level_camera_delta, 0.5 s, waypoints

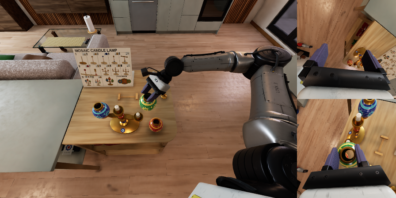R -3 439 302, -61 71 -36, -51 0 86, 44. L -405 309 -81, 0 100 0, -35 0 94, 94. Base. Camera 754, 0 84 54, 100 0 0

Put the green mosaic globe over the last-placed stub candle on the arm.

R444516466500500499490 L500500500 B500500500
